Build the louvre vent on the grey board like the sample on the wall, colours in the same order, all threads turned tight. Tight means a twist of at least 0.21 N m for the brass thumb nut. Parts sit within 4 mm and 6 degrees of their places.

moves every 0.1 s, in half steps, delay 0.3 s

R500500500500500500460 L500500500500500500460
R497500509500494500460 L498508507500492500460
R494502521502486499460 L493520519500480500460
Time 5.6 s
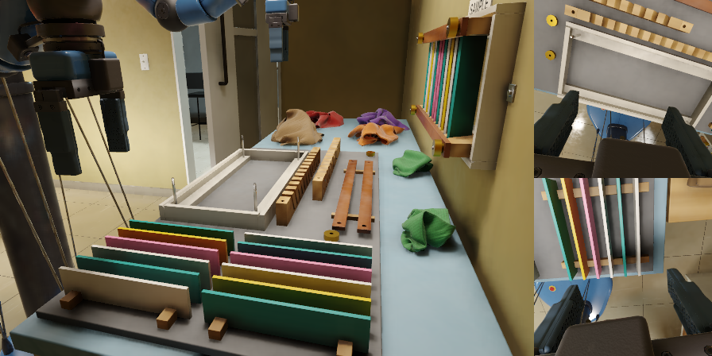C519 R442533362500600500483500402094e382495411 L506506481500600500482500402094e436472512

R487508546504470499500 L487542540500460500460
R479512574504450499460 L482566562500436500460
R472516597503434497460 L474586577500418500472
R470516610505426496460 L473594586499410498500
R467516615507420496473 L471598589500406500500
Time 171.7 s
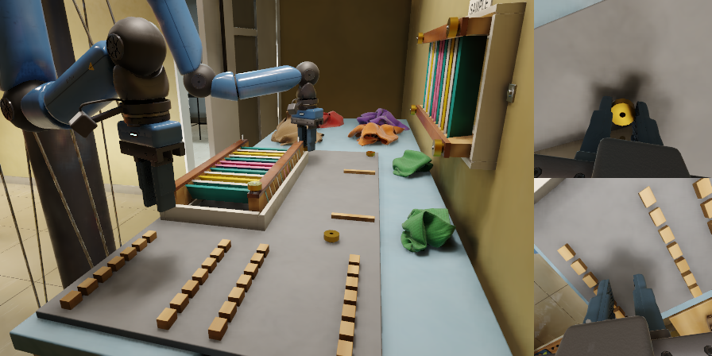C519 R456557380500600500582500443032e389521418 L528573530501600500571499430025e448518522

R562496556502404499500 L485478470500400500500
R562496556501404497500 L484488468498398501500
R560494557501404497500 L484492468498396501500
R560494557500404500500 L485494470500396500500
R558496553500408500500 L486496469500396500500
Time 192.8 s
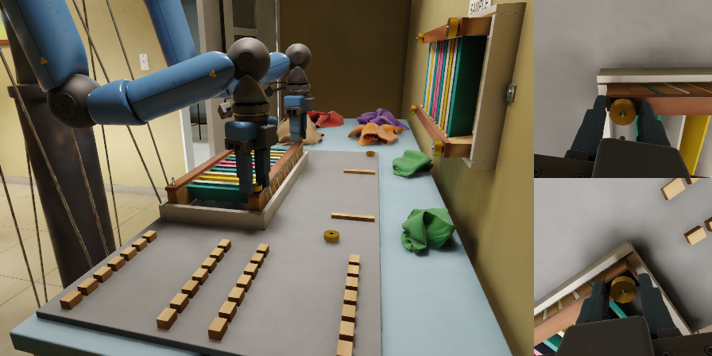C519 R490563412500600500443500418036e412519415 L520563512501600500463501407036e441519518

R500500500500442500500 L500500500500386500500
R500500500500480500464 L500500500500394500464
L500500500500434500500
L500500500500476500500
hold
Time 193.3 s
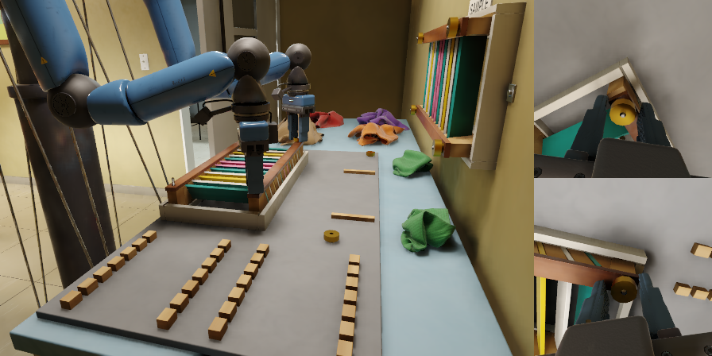C519 R490563412500600500515500401036e412519415 L520563512500600500565500424036e441519518

hold
hold
R498498501500508500500 L500498500500508500500
R498498501500548500500 L500498500500546500500
R498498501500592500500 L500498500500586500500
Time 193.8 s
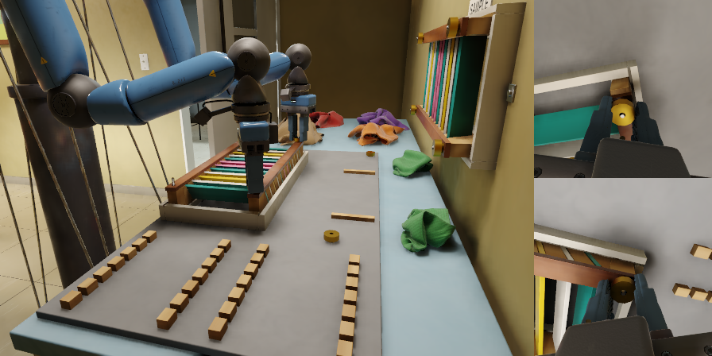C519 R490563412500600500515500401027e412519415 L520563512500600500579500438025e441519518

R498498501500610500500 L500498500500604500500
R498498501500612500500 L500498500500608500500
R498498501500614500500 L500498500500608500500
R498498501500614500500 L498498501500608500500
R498498501500614500500 L498498501500608500500
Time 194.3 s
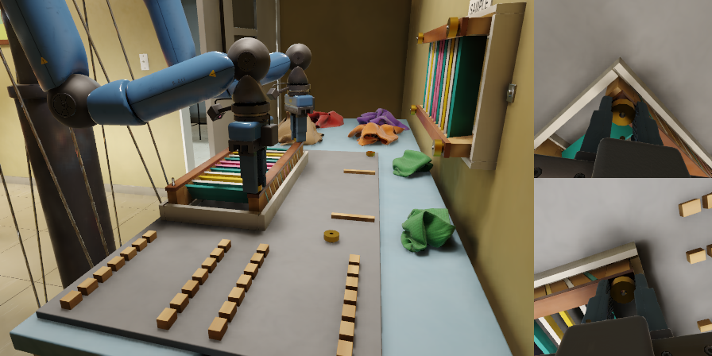C519 R490563412500600500449500414027e412519415 L520563512500600500525500403025e441519518

R498498501500614500500 L498498501500608500500
R498498501500614500500 L498498501500608500500
R498498501500614500500 L498498501500608500500
R498498501500614500500 L500498500500608500500
R498498501500608500500 L500498500500608500500
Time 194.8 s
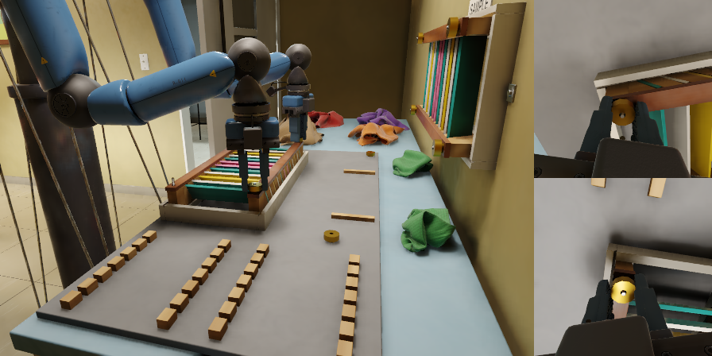C519 R490563412500600500400500504027e412519415 L520563512500600500430500428025e441519518

R498498501500568500500 L500498500500608500500
L501498502500604500500
R498498501500504500500 L501498502500568500500
L500498500
hold
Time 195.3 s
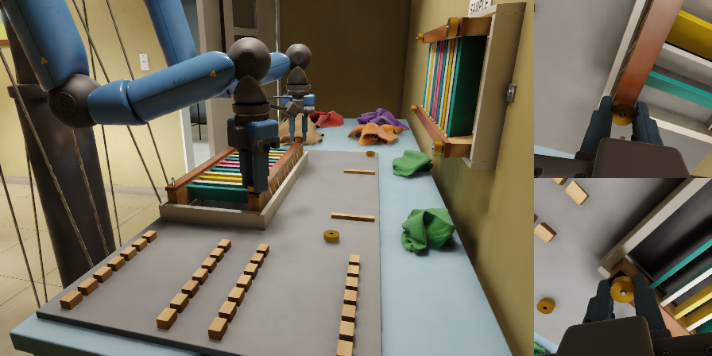C519 R490563412500600500435500576025e412519415 L520563512500600500402500520026e441519518

hold
R498498501500526500500
R498498501500548500500
R498498501500538500500
hold
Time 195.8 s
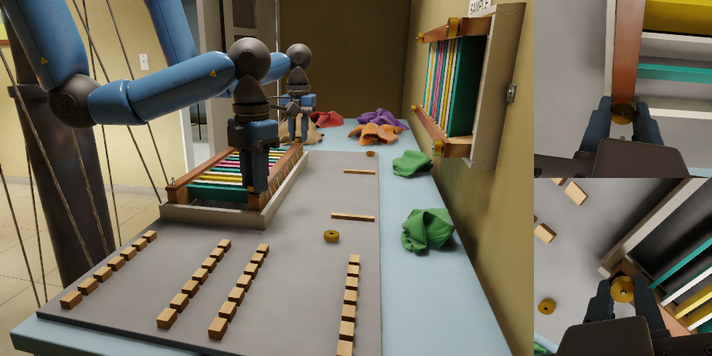C519 R490563412500600500437500578025e412519415 L520563512500600500407500538027e441519518

hold
R498498501500504500511 L500498500499504498510
hold
L500498500500502500500
hold
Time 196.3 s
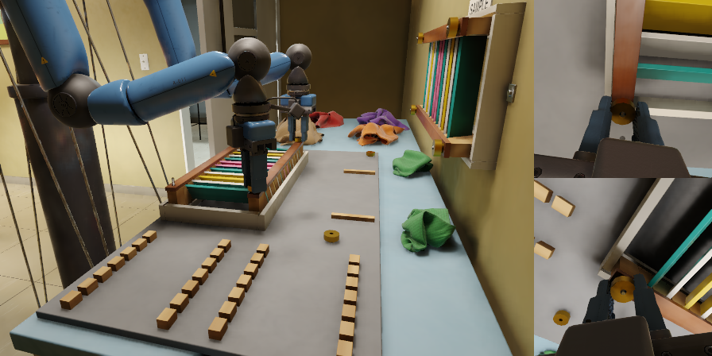C519 R490563412500600500454500589025e412519415 L520563512500600500408500538027e441519518

hold
hold
L500498500
R500488500500498500500 L498488501500498500500
R500476500500496500500 L498476501
R500472500 L500472500500498500500
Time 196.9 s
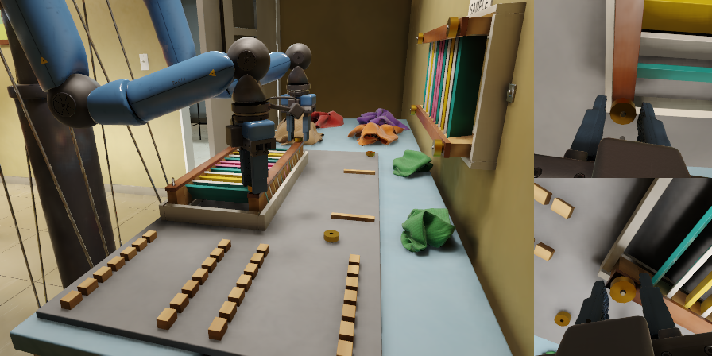C519 R490563412500600500455500589036e412519415 L520563512500600500408500539037e441519518

R500474500 L500474500
R500484500 L500484500
hold
L500498500
hold
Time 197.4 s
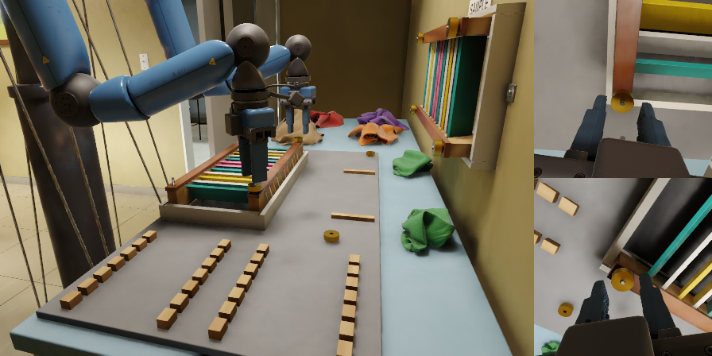C519 R490557412500600500453500588036e413519415 L519557512500600500408500538037e442519518

R500498500
hold
B501504500
B503516500
B506531500
B507540500
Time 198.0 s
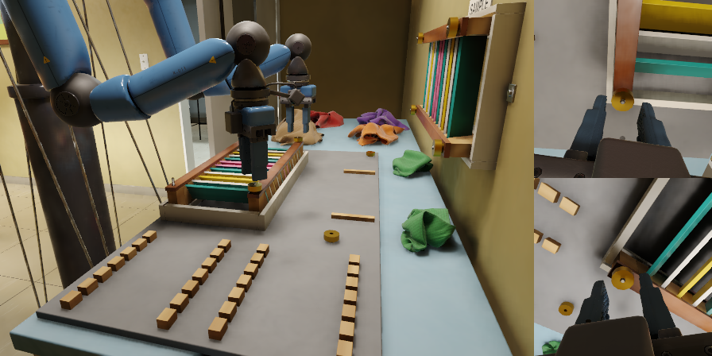C519 R490557412500600500453500588036e413519415 L520556512500600500408500538037e443519518

B507539501
B505528501
B503512500
hold
R489502481504500498500
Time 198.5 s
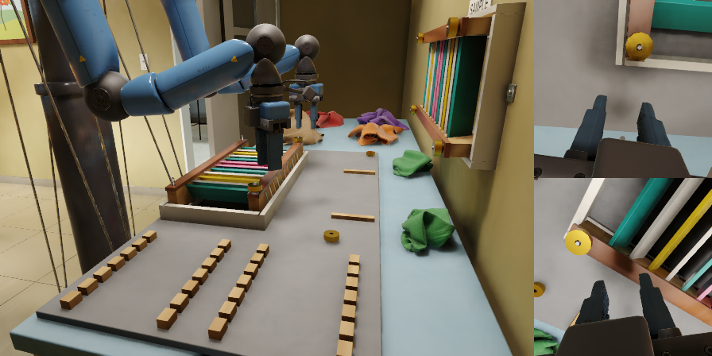C519 R499557429500600499453501588036e420519429 L528557529500600500407500538037e450519532

hold
hold
hold
hold
hold
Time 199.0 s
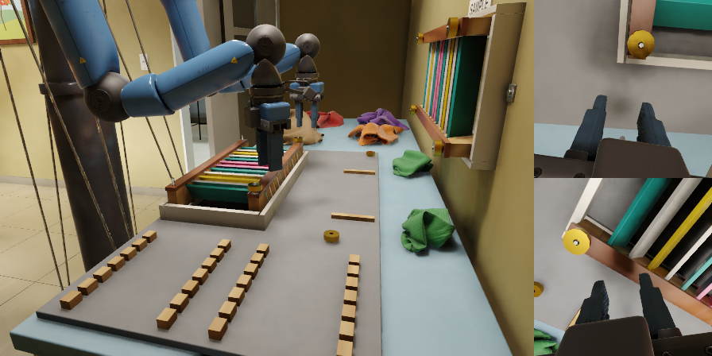C519 R498557427500600501453500588036e421519432 L527556527500600501408500538037e451519535

hold
hold
R503500492500488500500 L512500497500490500500 B500500500
R510502489500472500500 L529504502500474500500
R520504476500450500500 L556508504500452500500
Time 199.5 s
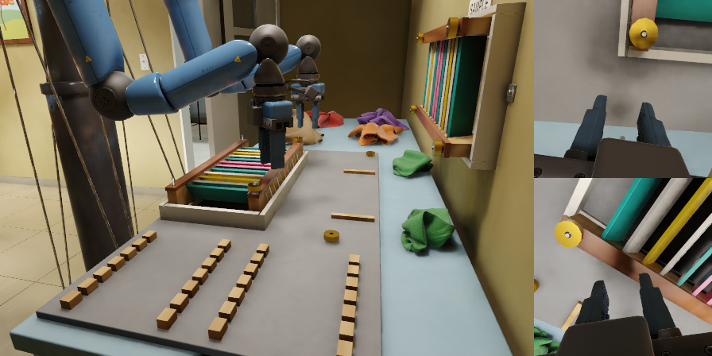C519 R499557429500600500453500588036e422519432 L528556529500600500408500538037e451519535

R529508461500428500500 L581512502500434500500
R534510452500412500500 L599512496500418500500
R536510447500404500500 L607512495502408499500
R537508445499400498500 L609510496502406499500
R535508445499400498500 L608512498499406498500
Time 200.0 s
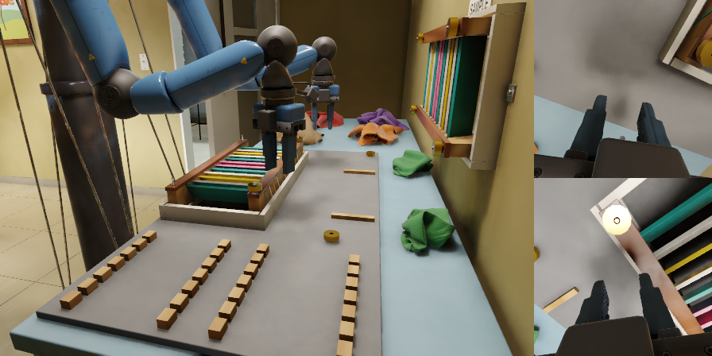C519 R504558422500600500419500559036e425518431 L543559530500600500400500497037e462516535

R536508447500400500500 L600512500499412498500
R537508449498398501500 L589510498501424497500
R536508447499398498500 L565504498501446497500
R536510447499402498500 L538502497499468498500
R533508451499408498500 L514500498499484498500
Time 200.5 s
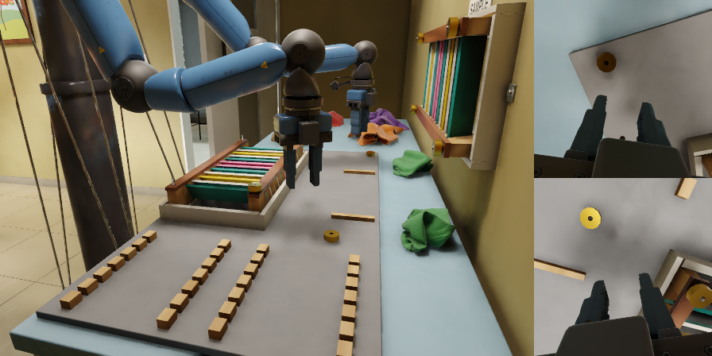C519 R514561407500600501405500469036e436514425 L571562529499600500437500422037e490500533

R527506458499418498500
R519502470500440500500
R512500482500464500500 L500500500
R506500493499482498500
hold
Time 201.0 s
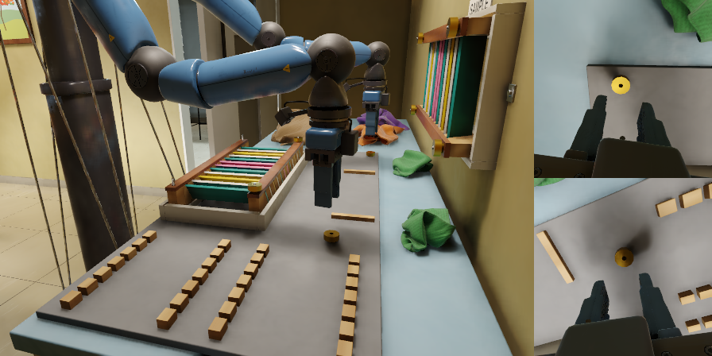C519 R523563395500600501456501410036e446509419 L579563528500600500456500410037e500491533

R500500500
hold
R500500500 L500500500
R500510500e500510500 L500510500e502510499
R500524500e500526500 L500524500e500526500
R498534501e500536500 L500534500e500536500
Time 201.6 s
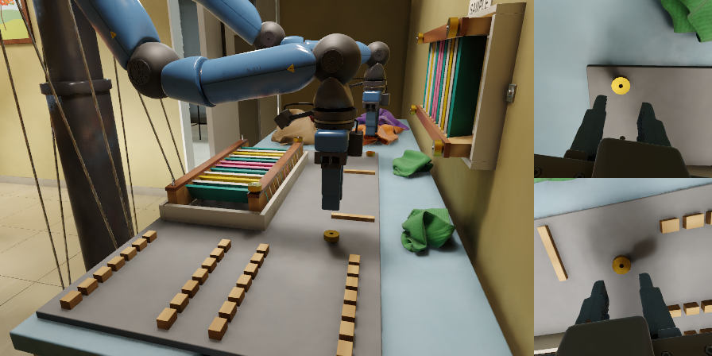C519 R524564392501600501472501404036e448507418 L579563528500600500456500410037e500491533

R500532500e500534500 L500530500e500534500
R500518500e502520499 L500518500e500520500
Le500506500
hold
hold
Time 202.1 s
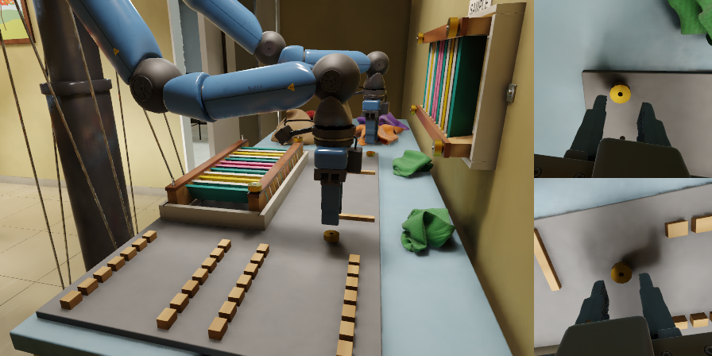C519 R524571392501600501472501404036e448514418 L579570528500600500456500410037e500497533

hold
R500502500 L501502502
R500510500 L501510502
R501520502 L502520504
R501532502498500501500 L502532504
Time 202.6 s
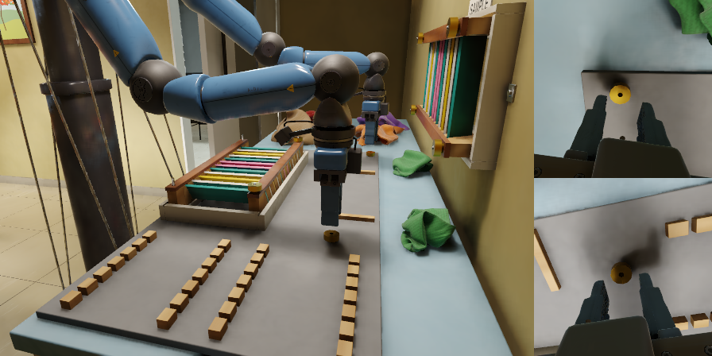C519 R524571393501600501472501404036e448514418 L579570528500600500456500410037e500498533

R501538502 L501540502
R501534502 L500536500
R500524500 L500524500
R498512501 L500512500
hold
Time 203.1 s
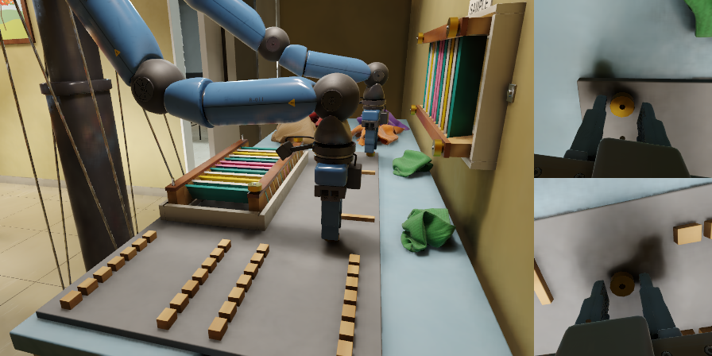C519 R524579393500600500472500404036e448514418 L579578529500600500456500410037e503494533

hold
R500500500500500500464 L500498500500500500464
hold
hold
hold
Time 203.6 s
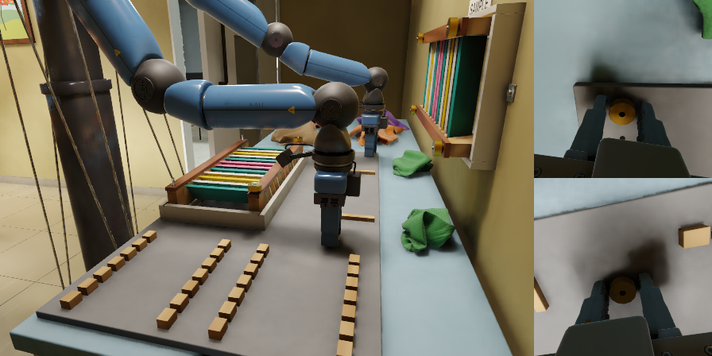C519 R524581393500600500472500404036e449514418 L579581529500600500456500410037e505491533

hold
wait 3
R500494500 L500494500e502494499
R500482500e502484499 L500482500e502482499
R500468500e502470499 L500468500e502468499
R498464501e502464499 L498464501e500464500
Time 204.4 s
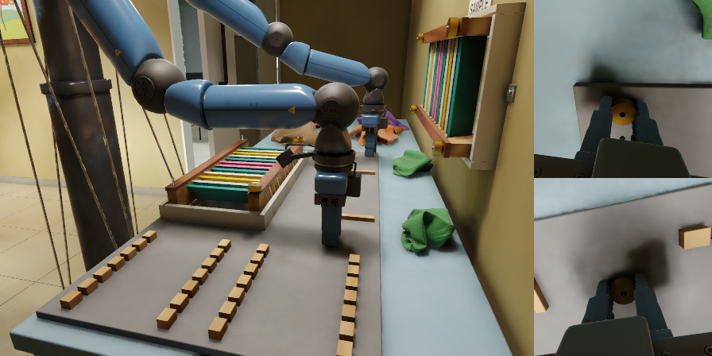C519 R524581393500600500472500404027e449514418 L579581529500600500456500410025e505491533

R498472501e500472500 L498472501e500472500
L498488501
hold
hold
hold
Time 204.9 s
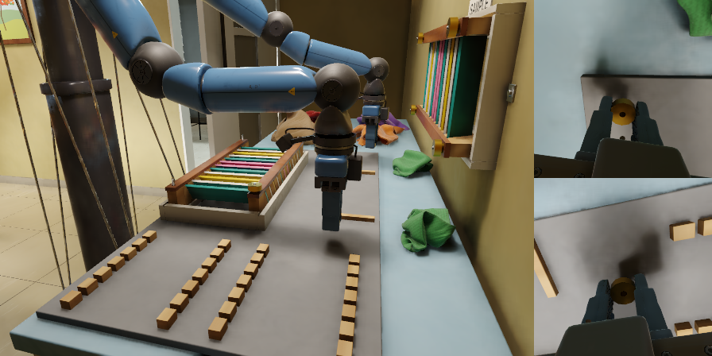C519 R524574393500600500472500404027e449507418 L579573529500600500456500410025e506484533

hold
R497482499 L482494499500486500500
R497464499500498500500 L464492498500470500500
R488454503500490500500 L445492498500456500500
R482448508500482500500 L433488497500446500500
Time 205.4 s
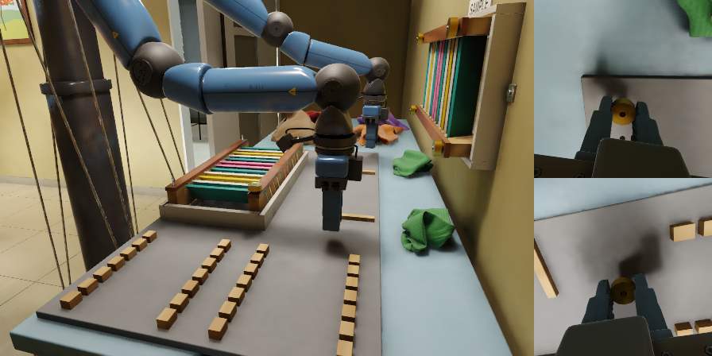C519 R525574393500600500472500404027e449507418 L579573529500600500457500410025e505484533

R478446510500476500500 L427488497500440500500
R457456517500454500500 L413486496501426502500
R435470526501428502500 L395484495501410502500
R419484533501410502500 L382480495500400500500
R409492536500400500500 L373478494500394500500
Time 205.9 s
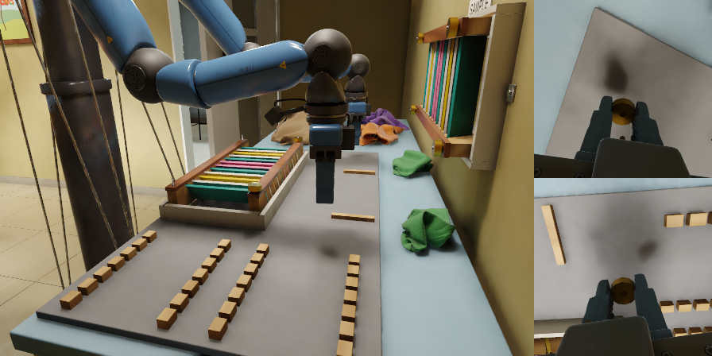C519 R520560394501600500489500401027e445509419 L563570528501600500504500400025e485504533

R403498538500396500500 L370478493500390500500
R403500538500396500500 L370480493500390500500
R405500537498396501500 L371480495499390503500
R408498538499396503500 L371480495499390503500
R408498538501396502500 L373480494500390500500
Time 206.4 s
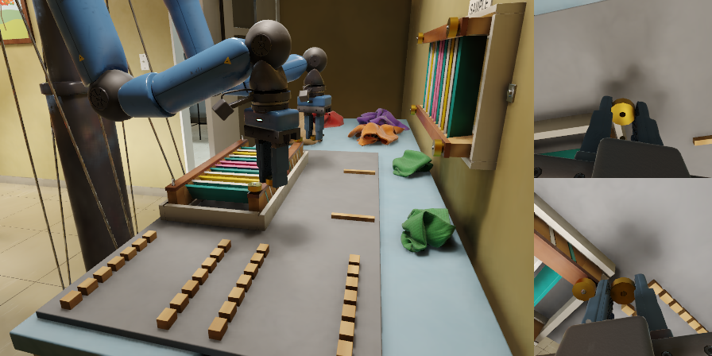C519 R497557404501600500571499429027e425518426 L530565526501600501585500448025e454519534

R406498539501394502500 L373480494500390500500
R405498537500394500500 L375480493500394500500
R407498536500396500500 L382480495501400502500
R411500537500400500500 L407484497499420503500
R417500534500406500500 L440490498498446501500
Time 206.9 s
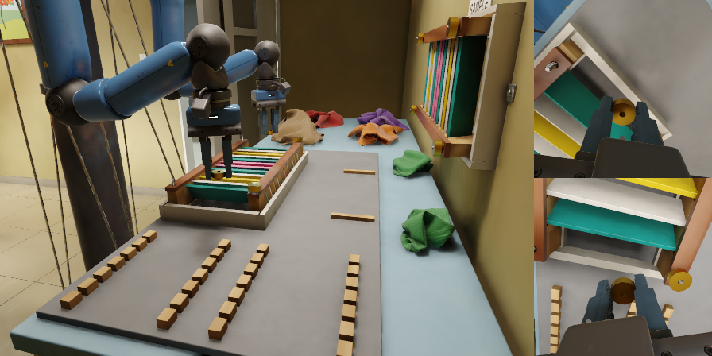C519 R471557415500600500598500522027e399521434 L495559525501600501588499548025e421521538

R437498525500426500500 L471496498500470500500
R459498516501452502500 L490500498
R480500509501474502500
hold
R500500500
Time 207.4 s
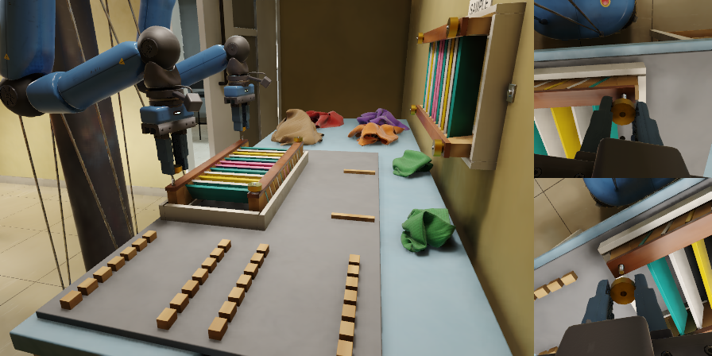C519 R449556423501600500550500586027e374517439 L476556524500600501550499586025e402516545

hold
hold
R500504500 L501502502
R501510502 L502510504501500502500
R501510502 L502512504
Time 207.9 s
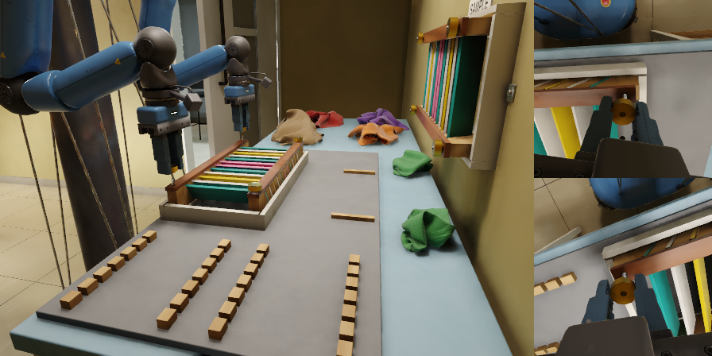C519 R447556424500600500544500590027e371516440 L477556524500600501550499586025e402516545

R503508501 L501510502
R500510500 L500510500
R500512500 L498510501
R498508501 L498508501
hold
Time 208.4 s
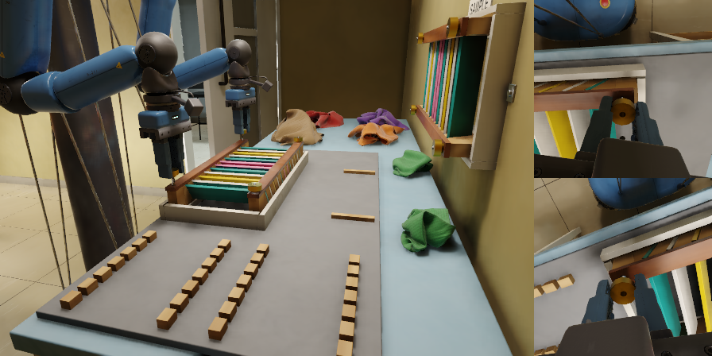C519 R448559424500600500544500590027e371515439 L477559525499600501550499586025e402516545

R500500500 L500500500
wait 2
R500502500 L500502500
R500508500 L500508500
R500512500 L500512500
R500512500 L500512500
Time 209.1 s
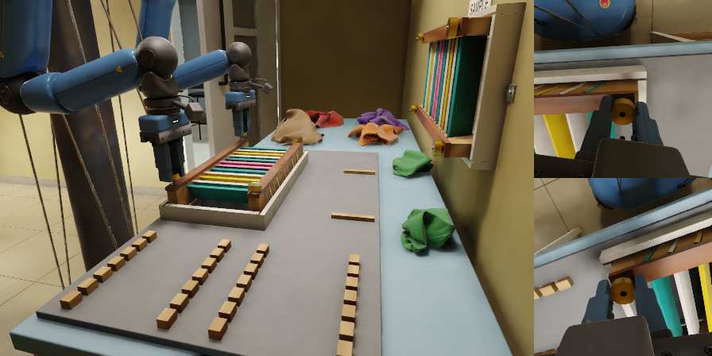C519 R447560424500600500544500590027e370515439 L477560525499600501550499586025e401516545

R500508500501530502500 L500508500498530501500
R499502498501578502500 L500502500498578501500
R499502498500608500500 L500502500499608503500
R499502498500616500500 L500502500499616503500
R499502498501618502500 L500502500499618503500
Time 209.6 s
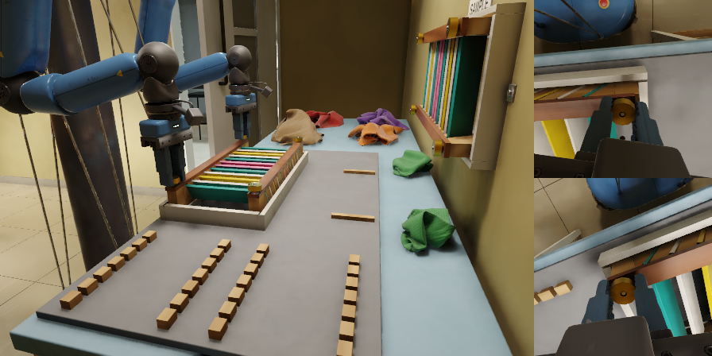C519 R448563424500600501552500586027e370515439 L477562524499600501558500581025e401515545

R499502498501618502500 L500502500499618503500
R499502498501618502500 L500502500499618503500
R499502498499618503500 L500502500497618503500
R497502499499618503500 L500502500497618503500
R497502499501618502500 L500502500499618503500
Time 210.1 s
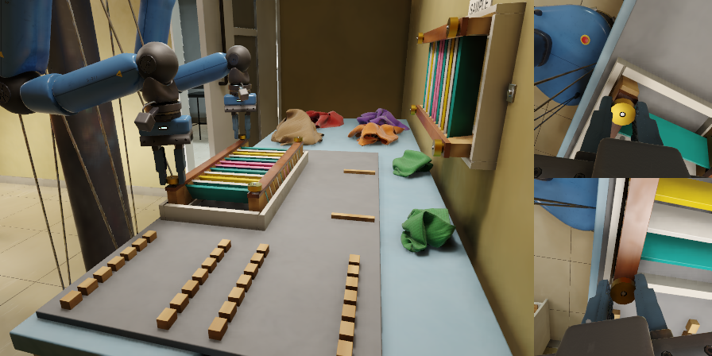C519 R448563424500600501600500496027e370515440 L477562524500600501599500489025e401515546

R497502499502620504500 L500502500499618503500
R497502499502618504500 L500502500499618503500
R497502499502618504500 L500502500499618503500
R497502499501618502500 L500502500499618503500
R498502501501618502500 L500502500499618503500
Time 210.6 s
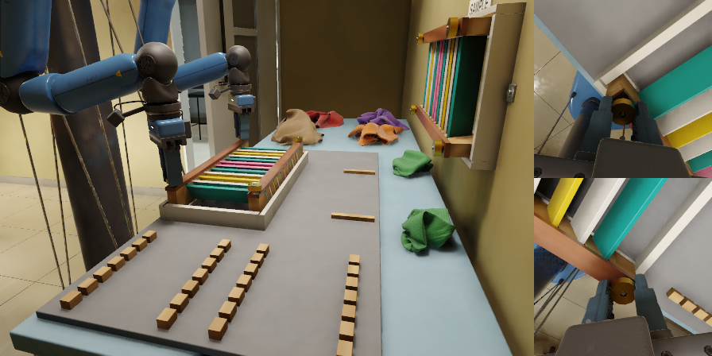C519 R448563424501600500541500409027e370515440 L477562524500600501534501406025e401515545

R498502501501618502500 L500502500499618503500
R498502501503618501500 L500502500498618501500
R498502501503618501500 L500502500498618501500
R498502501501618502500 L500502500499618503500
R498502501501618502500 L500502500499618503500
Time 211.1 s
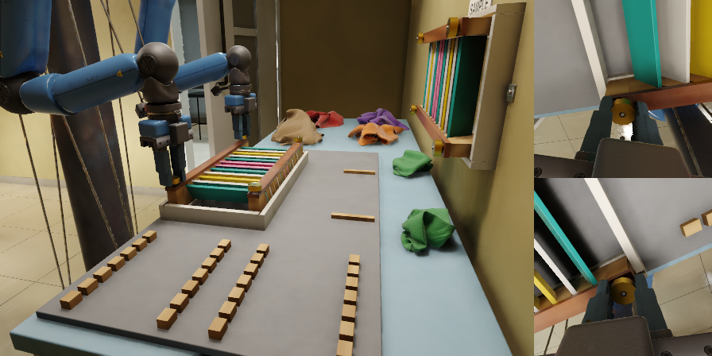C519 R448563424500600500436500423027e370515439 L477562525499600501431500428025e401515545

R498502501501618502500 L500502500499618503500
R500502500501618502500 L500502500499618503500
R500502500501618502500 L500500500498618505500
R500502500501618502500 L500500500500618504500
R500502500501618502500 L500500500499618503500
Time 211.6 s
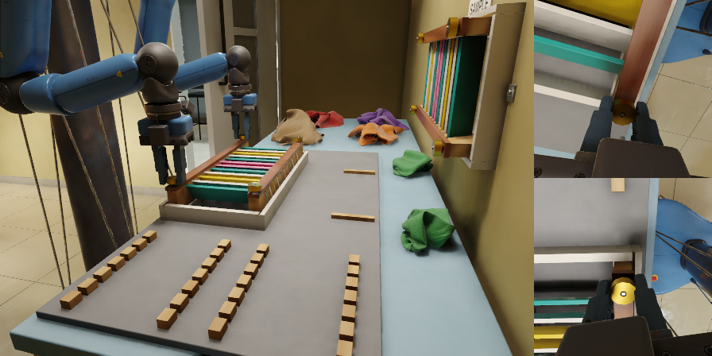C519 R448563424500600500403500523027e370515439 L477563525500600501405500530025e401515545

R500502500503618501510 L500500500499616503511
R500502500503588501500 L500500500499586503500
R500502500501540502500 L500500500501538502500
hold
R500500500
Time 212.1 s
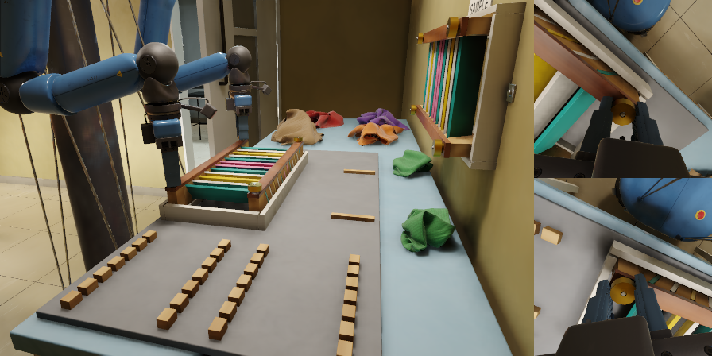C519 R448563424501600500477500597027e370515440 L477563525499600501485499599025e401515545

L500500500500500500500
hold
hold
R500498500500454500500 L500500500499452498500
R500496500499406498500 L498500501498406496500
R500498500499390498500 L498500501499392498500
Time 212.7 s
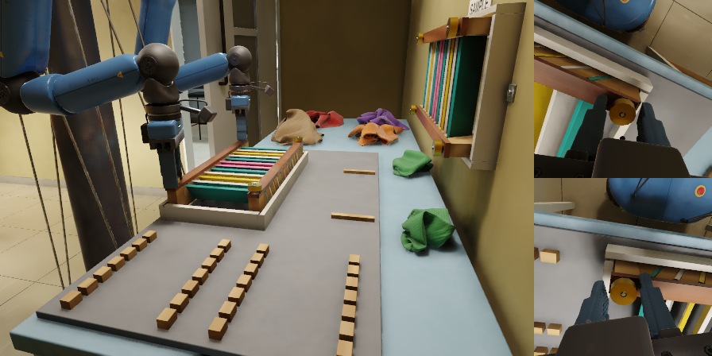C519 R448563424500600501494499600037e370515440 L477563525499600501502499600036e401515545

R498500501500390500500 L500500500500390500500
R498500501500390500500 L500500500500388500500
R500500500500388500500 L500500500500388500500
R500500500500390500500 L500500500500390500500
R500500500500390500500 L500500500500390500500
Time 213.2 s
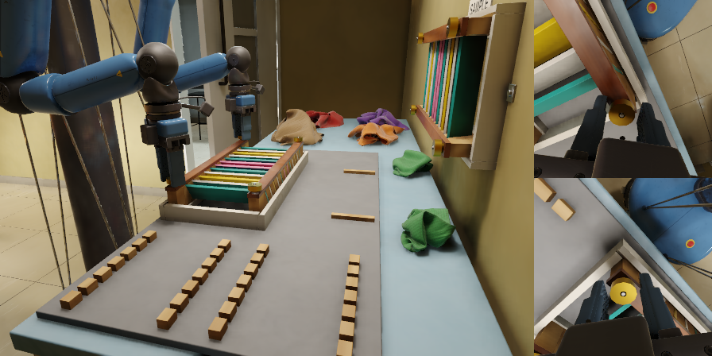C519 R447563424500600500427500568037e370515439 L477563525500600500432500573036e400515545

R500500500499388498500 L500500500500390500500
R500498500499388498500 L500500500500390500500
R500498500500390500500 L500500500500388500500
R500500500498390501500 L500500500500388500500
R500500500498390501500 L500500500500390500500
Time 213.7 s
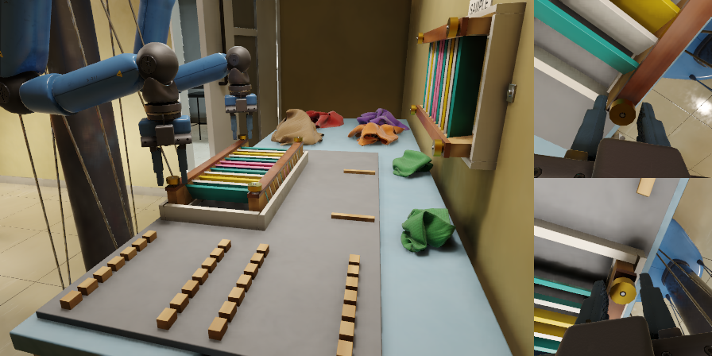C519 R447563424501600500405501469037e369515440 L477563525500600500403500477036e400515545

R500500500500390500500 L499498498500390500500
R500500500500390500500 L499498498500390500500
R500500500500388500500 L500500500500390500500
R500500500500388500500 L500500500500390500500
R500500500500390500500 L500500500500388500500
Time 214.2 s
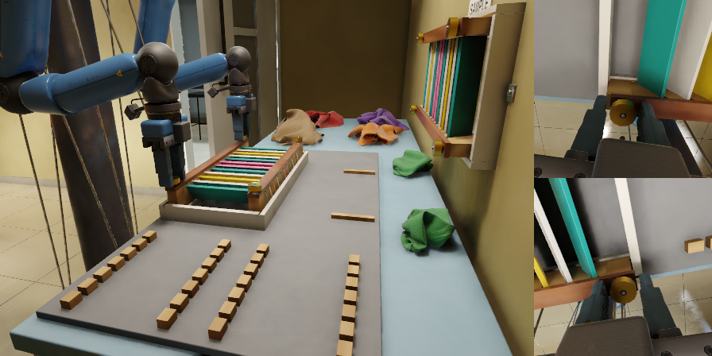C519 R448563424500600500480500402037e370515439 L477563525500600500473500404036e400515545

R500500500498390501500 L500500500500388500500
R499500498500390500500 L500500500500390500500
R500500500500388500500 L500500500500390500500
R500498500499388498500 L500500500500390500500
R500498500499390498500 L500498500500388500500
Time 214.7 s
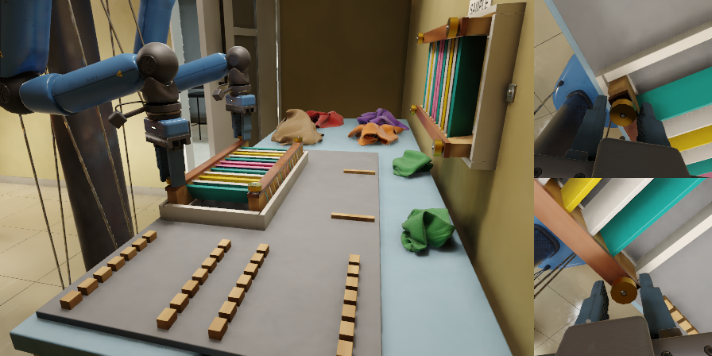C519 R447563424500600500575500434037e370515439 L477563525500600500570500429036e400515545

R500500500500390500500 L500498500500388500500
R500500500500390500500 L500500500500390500500
R500500500500398500463 L500500500500398500464
R500500500500436500500 L500500500500436500500
R500500500500478500500 L500500500502478499500
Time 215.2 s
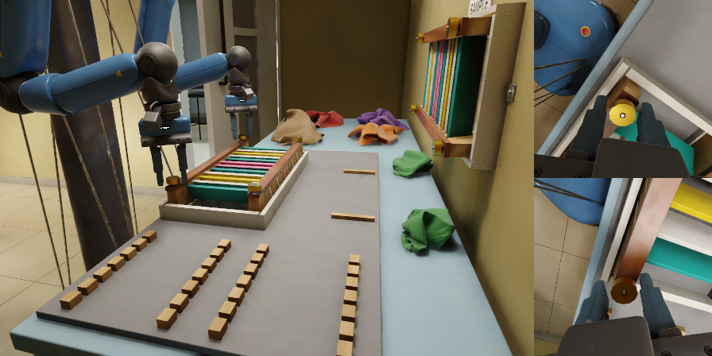C519 R447563424500600500594500534037e370515439 L477563525500600500596500527036e400515545

hold
L500500500500500500500
hold
R499500498498508501500 L500500500500508500500
R499500498500546500500 L500500500500548500500
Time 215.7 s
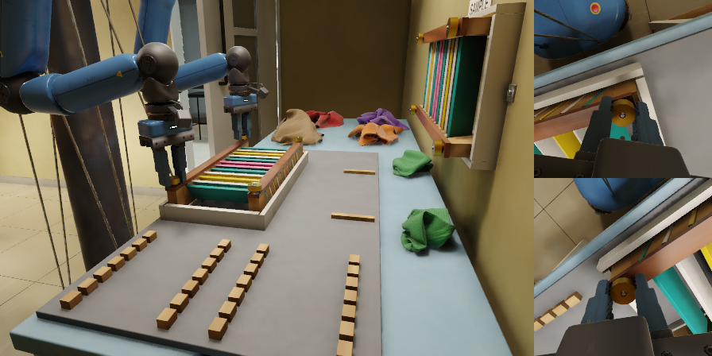C519 R448563424500600500567500574027e370515440 L477563525500600501572500569025e400515545

R499500498500590500500 L500500500500590500500
R499500498500610500500 L500500500500608500500
R499498498500612500500 L500500500500612500500
R499498498500614500500 L500500500500612500500
R499498498500614500500 L500500500500612500500
